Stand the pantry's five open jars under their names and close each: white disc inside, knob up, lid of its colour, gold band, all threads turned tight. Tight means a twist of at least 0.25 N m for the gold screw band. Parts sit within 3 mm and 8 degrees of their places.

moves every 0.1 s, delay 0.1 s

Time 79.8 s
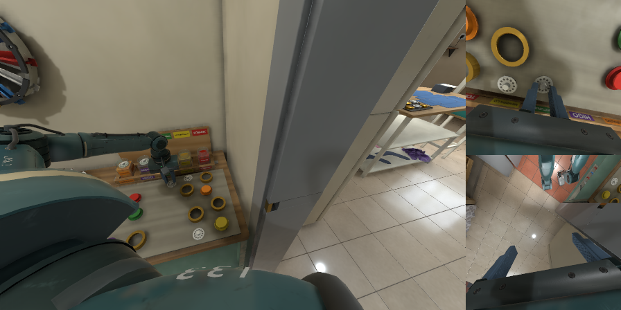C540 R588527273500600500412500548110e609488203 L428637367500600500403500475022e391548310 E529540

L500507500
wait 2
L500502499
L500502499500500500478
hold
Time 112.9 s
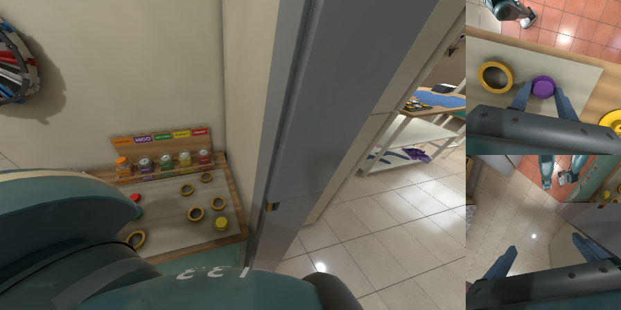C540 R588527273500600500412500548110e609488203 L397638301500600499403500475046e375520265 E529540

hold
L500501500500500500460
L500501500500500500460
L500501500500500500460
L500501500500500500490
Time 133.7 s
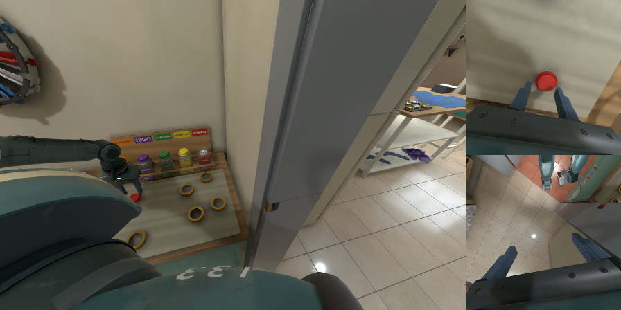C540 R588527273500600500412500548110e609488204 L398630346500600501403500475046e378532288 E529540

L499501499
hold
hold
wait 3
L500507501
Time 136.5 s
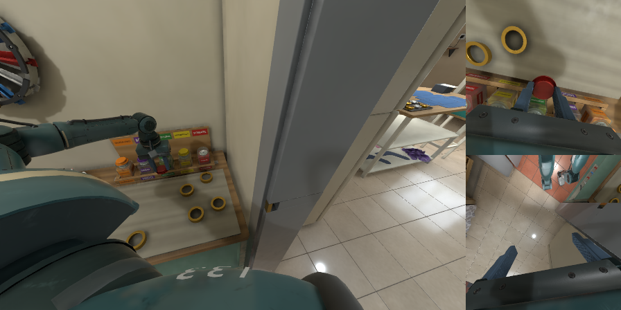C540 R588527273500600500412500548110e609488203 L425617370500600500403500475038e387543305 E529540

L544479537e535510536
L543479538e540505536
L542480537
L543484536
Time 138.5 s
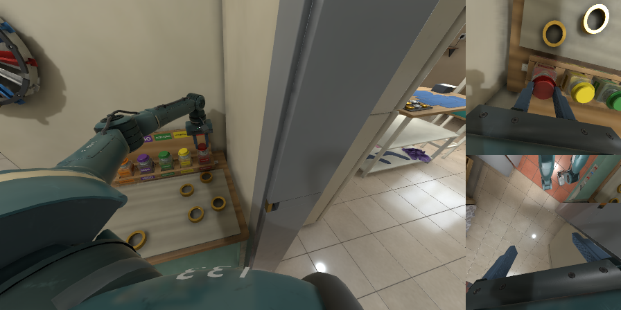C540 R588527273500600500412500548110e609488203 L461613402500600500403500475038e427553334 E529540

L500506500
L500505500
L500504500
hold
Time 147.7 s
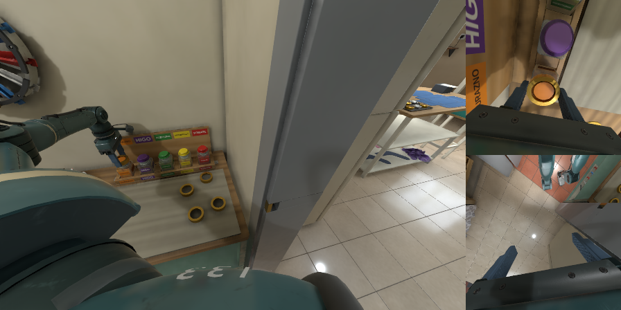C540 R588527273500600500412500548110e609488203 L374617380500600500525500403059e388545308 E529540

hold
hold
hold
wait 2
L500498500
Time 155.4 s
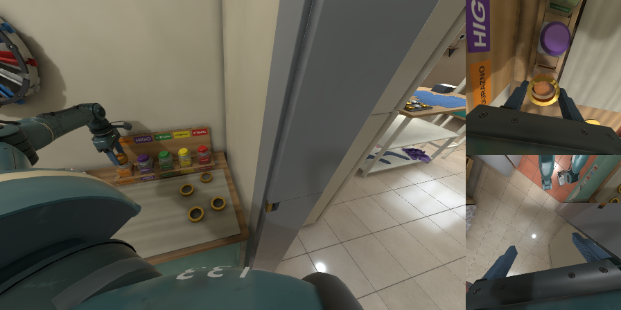C540 R588527273500600500412500548110e609488203 L374615379501600500525500403059e388545307 E529540

L500506500
L500505500
L500505500
L500505500
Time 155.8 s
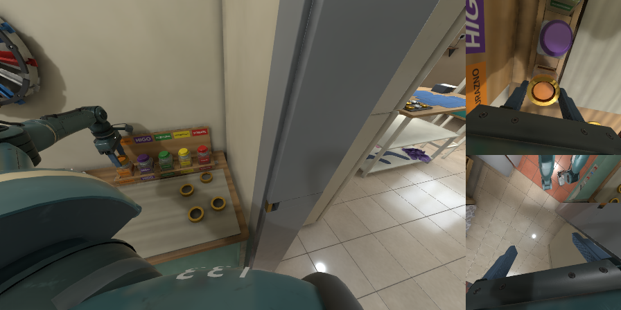C540 R588527273500600500412500548110e609488203 L374617379501600500525500403059e388546307 E529540

L500504500
L500502500
hold
hold
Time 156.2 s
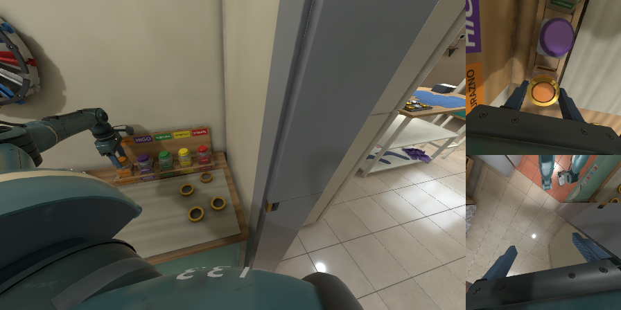C540 R588527273500600500412500548110e609488204 L374619379501600500525500403058e388546308 E529540

L500501501500511500500
L500502501500524500500
L501502500500536500500
L501502500500545500500
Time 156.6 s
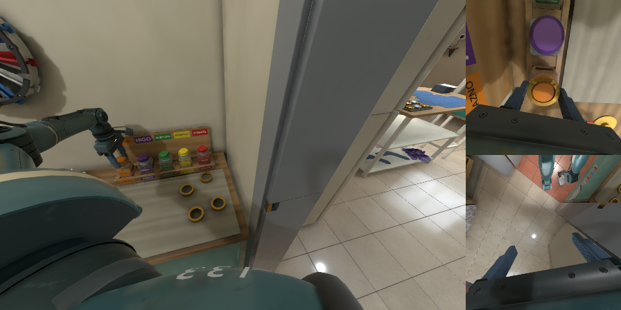C540 R588527273500600500412500548110e609488204 L374619380500600500500500400058e388546308 E529540

L500502500499549500500
L500502500499551500500
L501502500499551499500
L501502500499550499500
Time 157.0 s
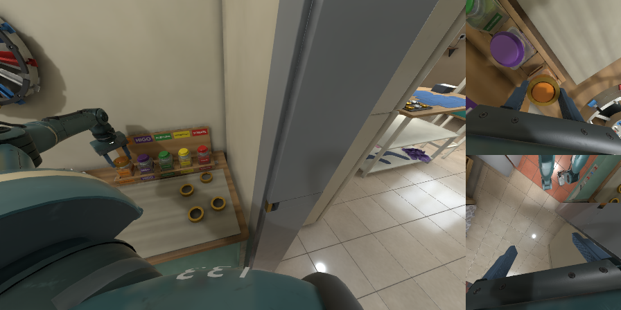C540 R588527273500600500412500548110e609488204 L374619379500600500432500426058e388546308 E529540

L501502501500550500500
L501502501500551500500
L501502501499551499500
L501502501499551499500
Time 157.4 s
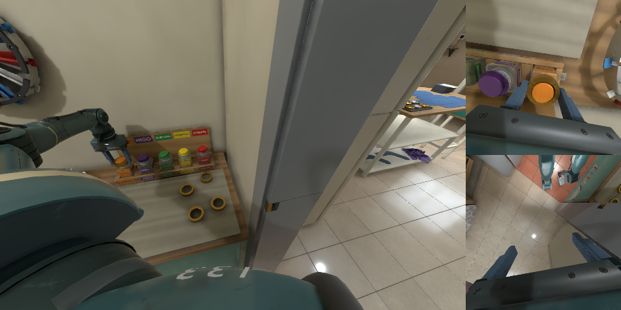C540 R588527273500600500412500548110e609488204 L374619379500600500400500493058e388546308 E529540

L501502500500551499500
L501502500500551499500
L501502501500551499500
L501502501499551499500
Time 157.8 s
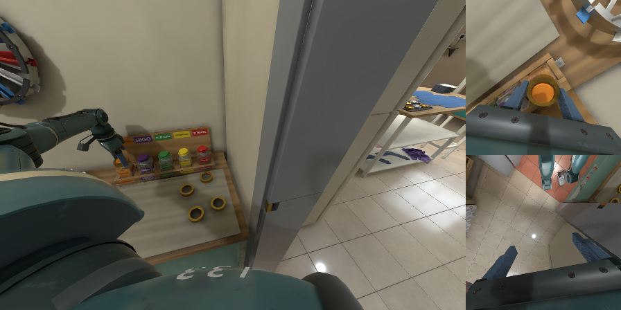C540 R588527273500600500412500548110e609488204 L374619379500600500423500564058e388547308 E529540

L502502500499551499500
L502502500500551499500
L501502500500551499500e500498501
L501502500499551499500
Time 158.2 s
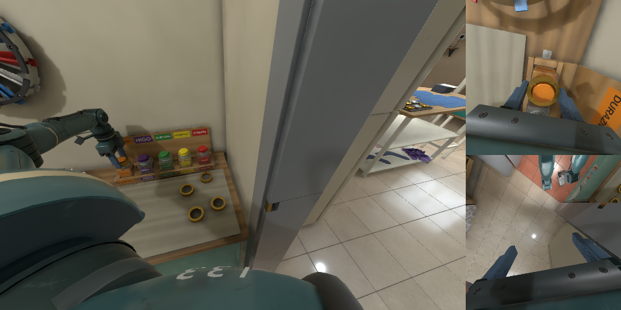C540 R588527273500600500412500548110e609488204 L374619380500600501490499600058e388547307 E529540

L501502500499550500500
L501502500499550500500
L501502500499551499500
L501502500499549499500
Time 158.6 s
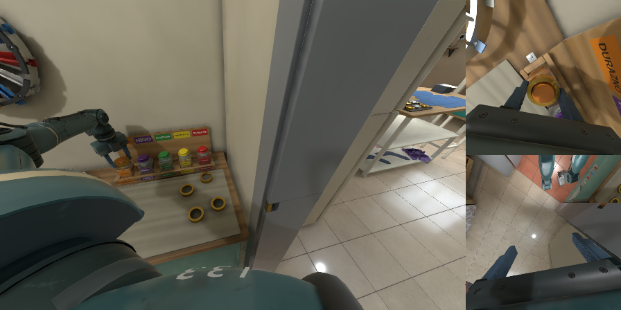C540 R588527273500600500412500548110e609488204 L374620380500600501562499579058e388547308 E529540

L501502500499540500500
L501502500499529500500
L501502499499516500500
hold
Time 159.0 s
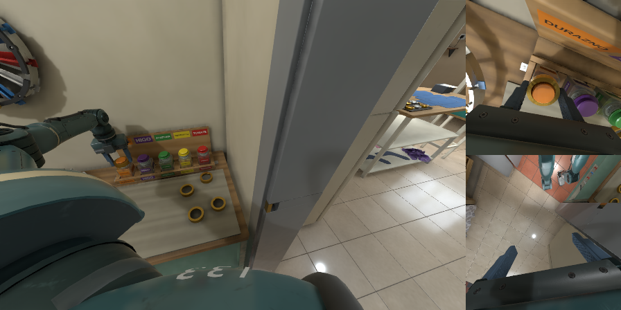C540 R588527273500600500412500548110e609488203 L374620380500600500593500536058e388547308 E529540

L500502500500501500500
hold
hold
L501501500499500500510
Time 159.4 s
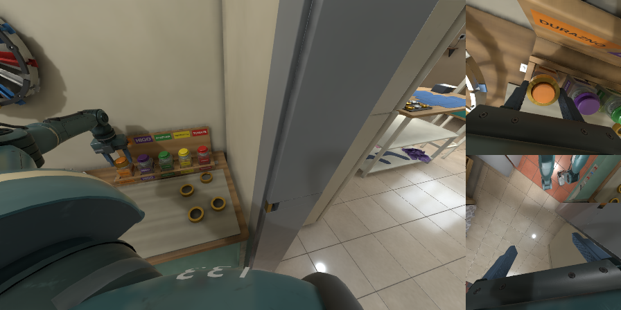C540 R588527273500600500412500548110e609488203 L374620380501600500594499534058e388547308 E529540

hold
hold
hold
L499500500500497500500
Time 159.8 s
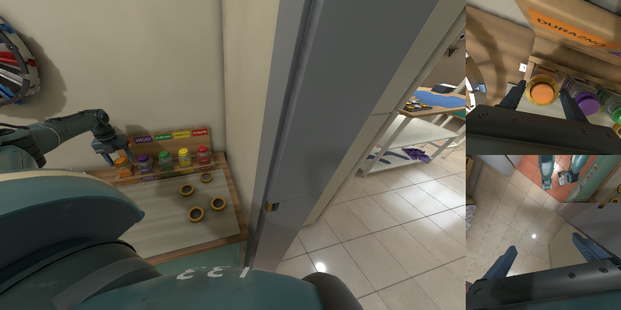C540 R588527273500600500412500548110e609488203 L374620379501600499594499534068e389548308 E529540

L500501500500488501500
L500500500500477501500
L500500500501465500500
L500500500501455500500
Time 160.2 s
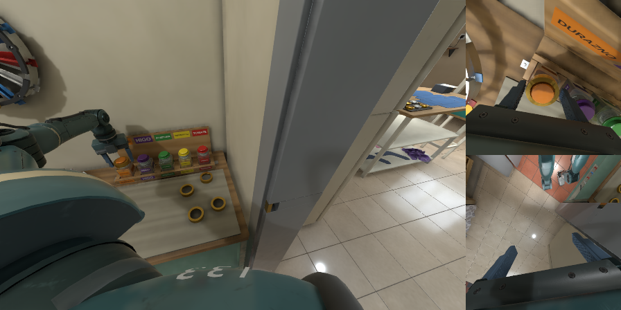C540 R588527273500600500412500548110e609488203 L374620379500600500583500556068e389548308 E529540

L500500500500451500500
L500500500500451501500
L500500500500451501500
L500500500500450500500
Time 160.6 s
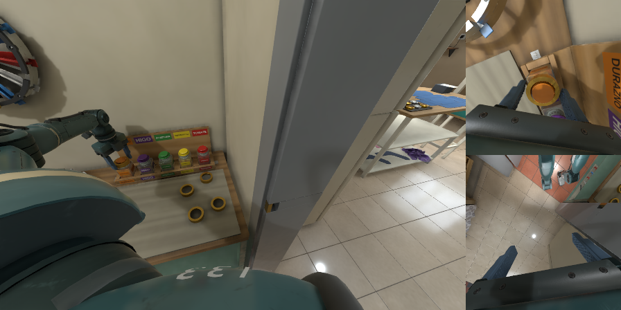C540 R588527273500600500412500548110e609488203 L374620379500600500524500597068e388548308 E529540

L500500500500450500500e500497501
L500500500500451500500
L500499500500451501500
L500500499500450501500
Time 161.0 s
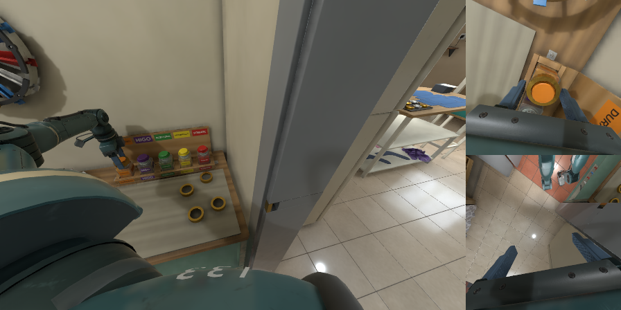C540 R588527273500600500412500548110e609488203 L374620380500600500450500587068e388547308 E529540

L500500500500451500500
L500500500500451500500
L500501500500450501500
L500500500500451501500
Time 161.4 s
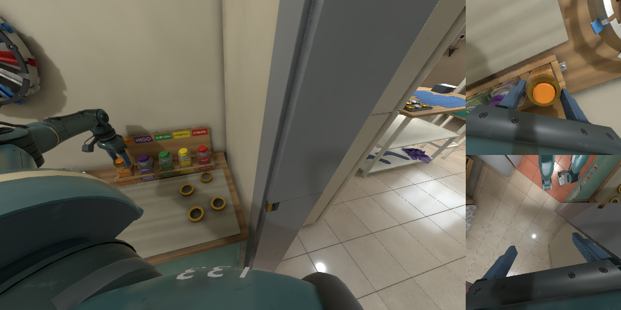C540 R588527273500600500412500548110e609488203 L374620379500600500404500529068e389547308 E529540

L500500500500451500500
L500500500500451500500
L500500500500450501500
L500500500500450501500
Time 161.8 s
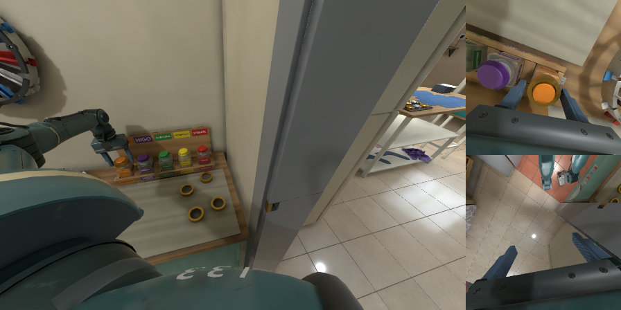C540 R588527273500600500412500548110e609488203 L374620379500600500411500455068e389547308 E529540

L500500500501451500500
L500500500501451500500
L500500500500451501500
L500500500500451501500
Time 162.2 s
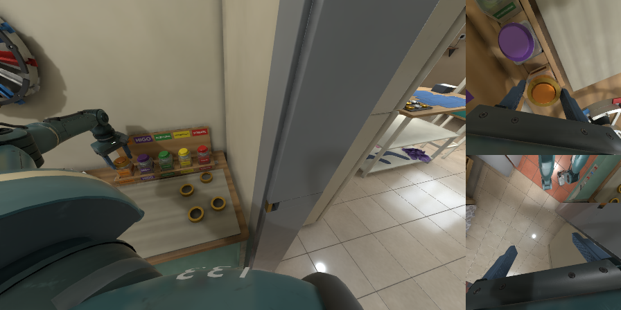C540 R588527273500600500412500548110e609488203 L374620379500600500466500406068e388547308 E529540

L500500500500451500500
L500500500500451500500e500496501
L500500500500450500500
L500499500501451501500
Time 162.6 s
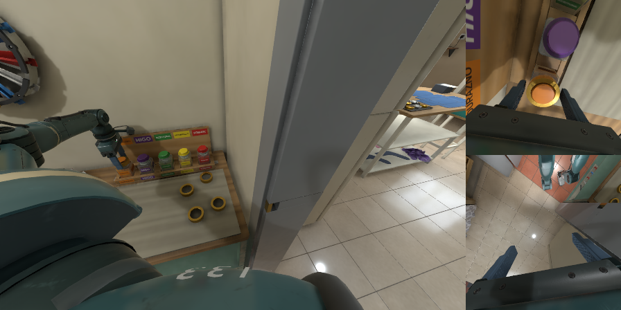C540 R588527273500600500412500548110e609488203 L374620379500600499530499405068e389546308 E529540

L500500499500461501500
L500500500500471500500
L500500501500484500500
hold
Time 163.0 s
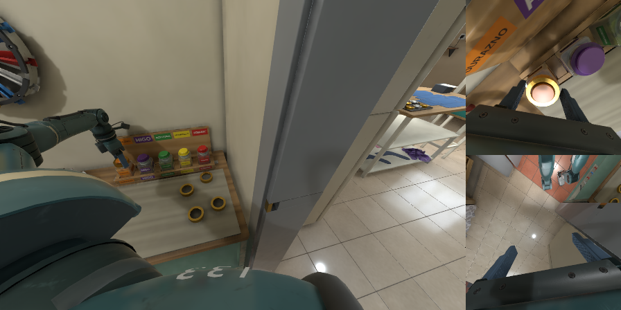C540 R588527273500600500412500548110e609488203 L374619379501600500581499441068e389546308 E529540

L500500500
hold
L500500500500500500460
L500500500500500500460
